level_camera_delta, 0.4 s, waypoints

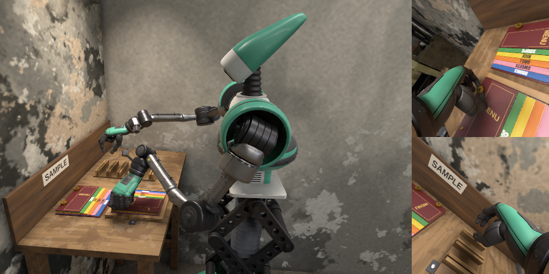R -414 502 1109, -33 94 -5, -93 -34 -13, 21, tips 15 29 125, 24 65 125, 6 65 125, -10 40 66, -21 39 60. L -272 610 832, 0 100 0, 59 0 80, 8, tips 18 -31 106, 18 -64 109, 6 -43 74, -10 -40 66, -21 -39 60. Base. Camera 1500, 2 35 94, 100 -6 0

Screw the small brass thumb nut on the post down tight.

R500500500500500500501t500500500i500500500m500500500r500500500l500500500 L500502500500503500492t500491496i502512494m500500498r500500498l500500498 B500500500
